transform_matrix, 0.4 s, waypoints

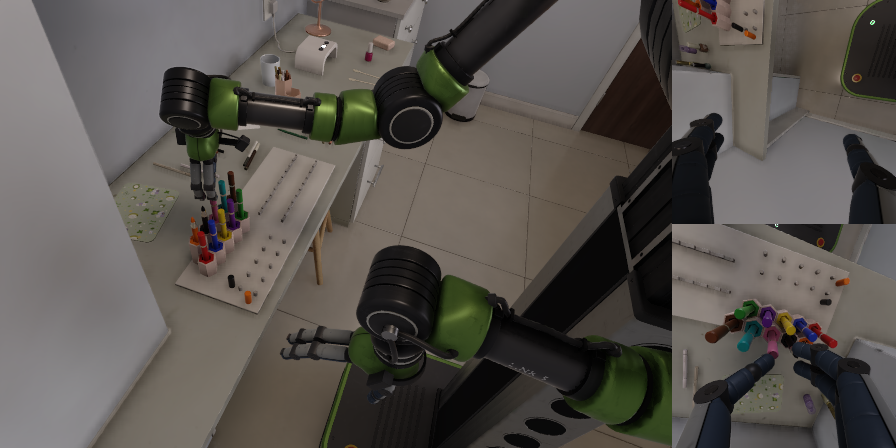R 603 -57 177, -4 11 -99, -34 93 12, 19, tips 0 -19 145, 12 17 147, -12 17 147. L 246 221 206, 47 0 -88, -88 0 -47, 126, tips 0 75 145, 12 -74 147, -12 -74 147. Base. Camera 231 463 785, 13 -65 -75, -95 -31 11
right matrix: -0.939 -0.342 -0.039 0.603 -0.344 0.932 0.114 -0.057 -0.003 0.120 -0.993 0.177; gripper: 0.019; thumb: 0.000 -0.019 0.145; index: 0.012 0.017 0.147; middle: -0.012 0.017 0.147
left matrix: 0.001 -0.883 0.469 0.246 -1.000 -0.002 -0.001 0.221 0.002 -0.469 -0.883 0.206; gripper: 0.126; thumb: 0.000 0.075 0.145; index: 0.012 -0.074 0.147; middle: -0.012 -0.074 0.147
base: 0.000 0.000 0.000

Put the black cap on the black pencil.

right matrix: -0.969 -0.244 -0.030 0.523 -0.246 0.962 0.115 0.034 0.001 0.119 -0.993 0.082; gripper: 0.020; index: 0.012 0.018 0.147; middle: -0.012 0.018 0.147
left matrix: 0.001 -0.883 0.469 0.246 -1.000 -0.002 -0.002 0.222 0.002 -0.469 -0.883 0.206
